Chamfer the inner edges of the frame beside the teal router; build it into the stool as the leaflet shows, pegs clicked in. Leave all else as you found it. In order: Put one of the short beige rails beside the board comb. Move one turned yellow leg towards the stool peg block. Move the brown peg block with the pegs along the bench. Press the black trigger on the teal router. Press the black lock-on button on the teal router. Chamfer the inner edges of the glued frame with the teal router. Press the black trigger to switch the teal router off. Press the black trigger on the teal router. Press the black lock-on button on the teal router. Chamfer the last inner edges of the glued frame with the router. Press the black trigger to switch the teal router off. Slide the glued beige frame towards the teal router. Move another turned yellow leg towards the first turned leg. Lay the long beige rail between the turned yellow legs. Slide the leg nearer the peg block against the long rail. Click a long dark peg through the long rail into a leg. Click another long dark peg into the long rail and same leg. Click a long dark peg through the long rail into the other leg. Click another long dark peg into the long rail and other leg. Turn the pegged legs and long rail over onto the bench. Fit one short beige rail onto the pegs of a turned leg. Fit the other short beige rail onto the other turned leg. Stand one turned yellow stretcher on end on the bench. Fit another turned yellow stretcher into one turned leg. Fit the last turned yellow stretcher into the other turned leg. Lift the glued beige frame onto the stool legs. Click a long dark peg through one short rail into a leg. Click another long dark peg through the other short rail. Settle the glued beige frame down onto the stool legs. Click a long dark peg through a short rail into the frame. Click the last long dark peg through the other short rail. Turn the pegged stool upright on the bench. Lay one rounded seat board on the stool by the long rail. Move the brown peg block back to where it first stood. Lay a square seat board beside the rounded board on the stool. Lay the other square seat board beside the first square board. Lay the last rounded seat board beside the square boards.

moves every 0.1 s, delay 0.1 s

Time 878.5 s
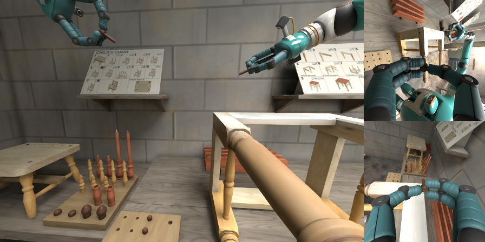C510 R555475360415543530516467593005t500487629i512509630m488509631e617462270 L453458339582555516557420481005t500514629i512491631m488491631e393452261 E495510

R503502499500497508500e501517501 L469456497502492486500e490503492
R504499499501497509500 L468456496503493487500e492502492
R504504498500497508500 L466461496503493487500e492502493
R503499499501498507500e501513500 L471466495503495489500e495501494
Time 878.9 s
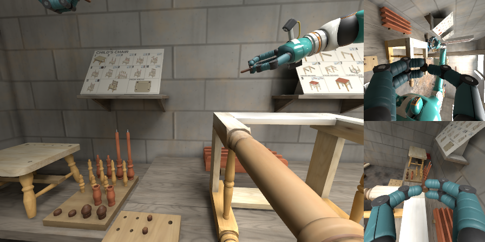C510 R556475360409532527516469594005t500487629i512509630m488509631e617469271 L439437338589537528542410485005t500514629i512491631m488491631e388453257 E495510

R502501499500499505500m500496498 L478477496502496492500e496502497
R502502499500499503500 L489488499501498495500
R501499500 L496494499
hold
